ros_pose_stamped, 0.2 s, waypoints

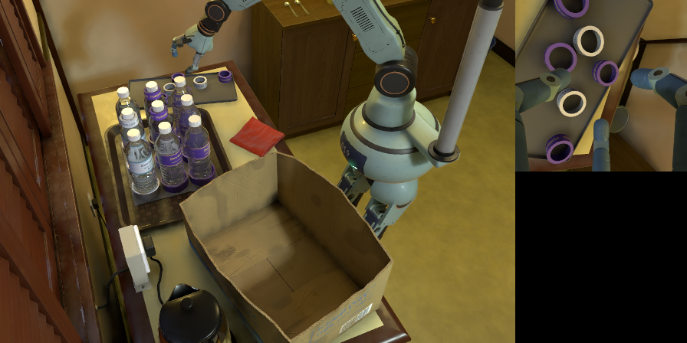R 506 -416 124, 38 -36 -85, -21 -93 29, 67, tips 0 -41 147, 35 20 146, -36 21 146. Base. Camera 847 907 1021, -28 -62 -73, -91 41 0
pose: {position: {x: 0.5056, y: -0.4155, z: 0.1239}, orientation: {x: 0.960, y: -0.075, z: 0.210, w: 0.169}}
gripper: {position: 0.0665}
thumb: {thumb_x: 0.0000, thumb_y: -0.0414, thumb_z: 0.1466}
index: {index_x: 0.0355, index_y: 0.0205, index_z: 0.1464}
middle: {middle_x: -0.0358, middle_y: 0.0209, middle_z: 0.1463}
base: {forward: 0.0000, left: 0.0000, turn_left: 0.000}

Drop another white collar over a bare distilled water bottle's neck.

pose: {position: {x: 0.4786, y: -0.4316, z: 0.0980}, orientation: {x: 0.949, y: -0.131, z: 0.224, w: 0.178}}
gripper: {position: 0.0666}
thumb: {thumb_x: 0.0000, thumb_y: -0.0411, thumb_z: 0.1465}
index: {index_x: 0.0350, index_y: 0.0202, index_z: 0.1464}
middle: {middle_x: -0.0358, middle_y: 0.0212, middle_z: 0.1463}
base: {forward: 0.0001, left: 0.0001, turn_left: 0.000}
